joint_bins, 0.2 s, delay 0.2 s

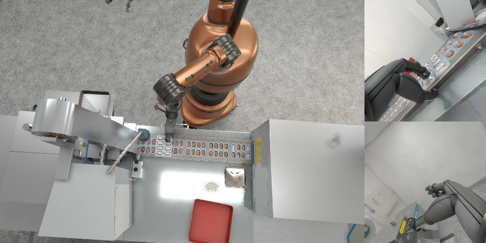R joints -15 18 15 133 9 -52 62, 481 63 473, 47 88 -2, 88 -47 1, 81, tips 13 -10 103, 18 89 104, 3 90 105, -11 90 102. L joints 40 56 -5 128 46 -80 6, 262 495 21, 1 40 -92, 0 -92 -40, 34, tips 13 -17 104, 20 -64 105, 5 -63 105, -9 -34 55. Torso joints 293. Camera 194 743 1275, 0 -26 -97, -100 -6 2

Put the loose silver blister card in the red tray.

128 128 128 128 128 128 128 255 128 128 128 128 128 128 128 128 128 128 128 128 127 129 129 130 130 125 130 124 127 130 129 128 128 128 128 128 128 128 128 128 128
